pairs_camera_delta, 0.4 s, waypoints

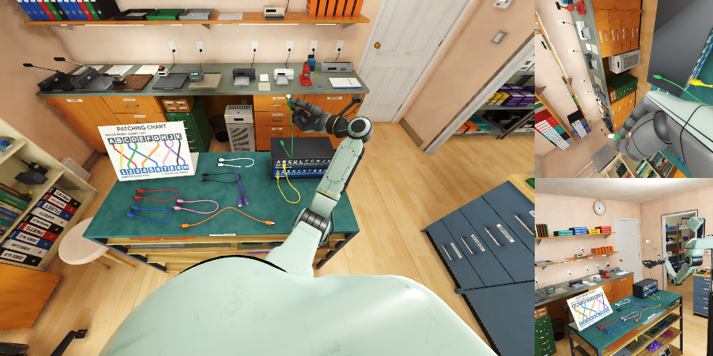R 94 -281 672, -83 -55 -7, -14 9 99, 0, tips 22 44 149, 21 70 150, 8 54 76, -14 52 68. Base. Head -31 52. Camera 1676, 0 -62 -79

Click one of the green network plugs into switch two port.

position x=+16 y=+123 z=+12 rotation rx=-4.4 ry=-1.0 rz=-4.0 grip=+1 thumb thumb_x=+1 thumb_y=+13 thumb_z=-4 index index_x=+2 index_y=-13 index_z=-5 middle middle_x=+0 middle_y=+0 middle_z=+1 ring ring_x=+0 ring_y=+0 ring_z=+0 | base forward=+0 left=+0 turn_left=+0.0
